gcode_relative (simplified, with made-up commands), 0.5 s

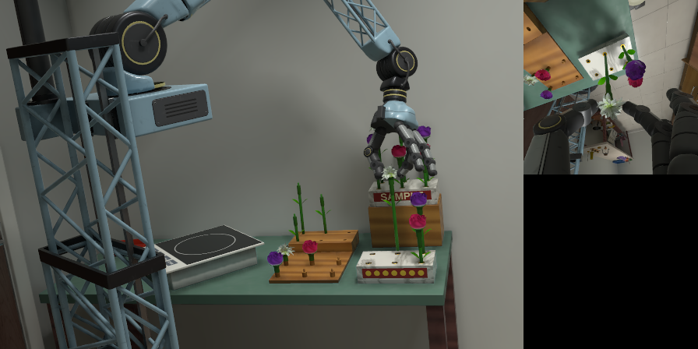R 601 -256 272, -41 -15 -90, 12 -99 11, 40, tips 0 -33 176, 30 100 174, 0 30 178, -30 101 174. Camera -715 -1321 666, 63 75 -21, 74 -66 -13

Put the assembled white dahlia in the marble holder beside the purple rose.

G91 G1 X0.3 Y-0.3 Z-14.3 A0.0 B0.0 C0.0 S25.5
